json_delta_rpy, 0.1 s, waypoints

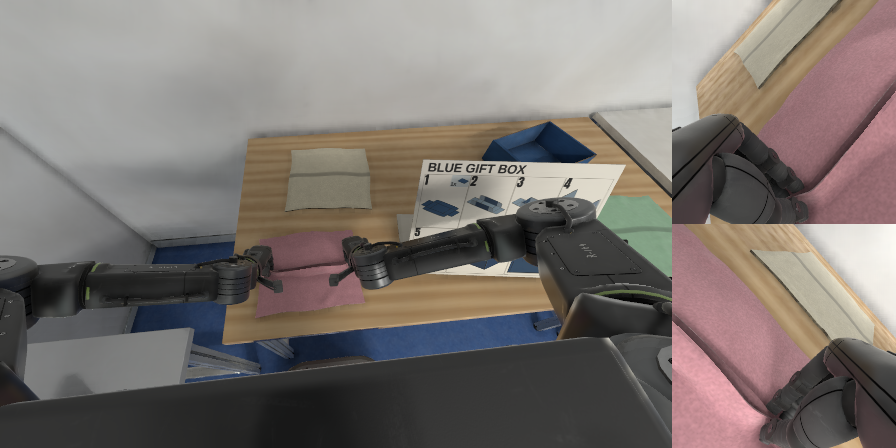R 404 -71 19, 1 1 -100, 99 14 1, 4, tips 12 27 106, 17 44 106, 3 44 106, -11 39 103, -24 40 92. L 401 141 18, 1 0 -100, -99 14 -1, 4, tips 12 -26 105, 18 -42 105, 3 -43 106, -11 -38 103, -23 -40 92. Base. Head -6 57. Camera 123 -7 647, 54 -5 -84, -10 -99 0

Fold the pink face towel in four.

{"right": {"position": {"x": 0.0, "y": -0.6, "z": 15.0}, "rotation": {"roll": -0.1, "pitch": -0.1, "yaw": 0.0}, "grip": 0.00, "thumb": {"thumb_x": 2.0, "thumb_y": 17.1, "thumb_z": -5.0}, "index": {"index_x": -0.7, "index_y": -10.0, "index_z": -3.3}, "middle": {"middle_x": 0.6, "middle_y": -4.8, "middle_z": -2.4}, "ring": {"ring_x": 0.2, "ring_y": -0.8, "ring_z": -0.4}, "little": {"little_x": 0.1, "little_y": 0.0, "little_z": 0.0}}, "left": {"position": {"x": 0.7, "y": 1.3, "z": 16.1}, "rotation": {"roll": 0.1, "pitch": -0.1, "yaw": 0.0}, "grip": 0.00, "thumb": {"thumb_x": 2.1, "thumb_y": -16.8, "thumb_z": -4.9}, "index": {"index_x": -0.9, "index_y": 8.3, "index_z": -3.1}, "middle": {"middle_x": 0.5, "middle_y": 3.8, "middle_z": -1.7}, "ring": {"ring_x": 0.1, "ring_y": -0.3, "ring_z": -0.2}, "little": {"little_x": 0.0, "little_y": -0.8, "little_z": -0.1}}, "base": {"forward": -0.1, "left": 0.5, "turn_left": 0.0}}
